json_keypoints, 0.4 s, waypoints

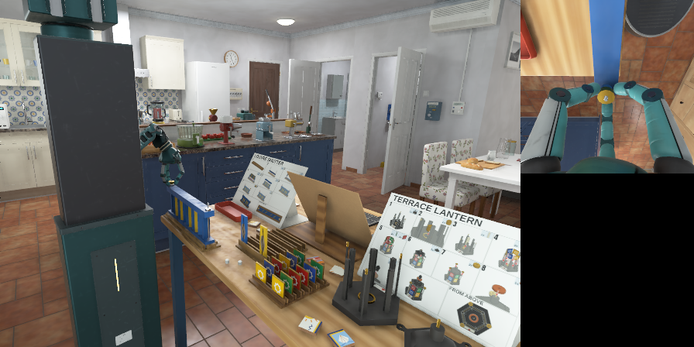R 326 -390 176, 0 1 -100, 54 84 1, 25, tips 0 -21 152, 18 10 152, -18 11 152. Base. Camera -1031 190 589, 74 -62 -25, -64 -77 2
{"arm": {"points": [326.8, -390.9, 296.2, 314.0, -408.8, 176.1, 338.6, -370.9, 176.3], "thumb": [0.0, -21.0, 152.2], "index": [17.9, 10.4, 151.9], "middle": [-18.2, 10.5, 151.6]}, "base": [0.0, 0.0, 0.000]}

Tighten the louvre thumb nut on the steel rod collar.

{"arm": {"points": [328.0, -391.3, 296.6, 334.2, -412.5, 176.4, 320.4, -368.6, 176.7], "thumb": [0.0, -22.0, 152.2], "index": [15.9, 8.9, 152.0], "middle": [-20.2, 11.5, 152.6]}}
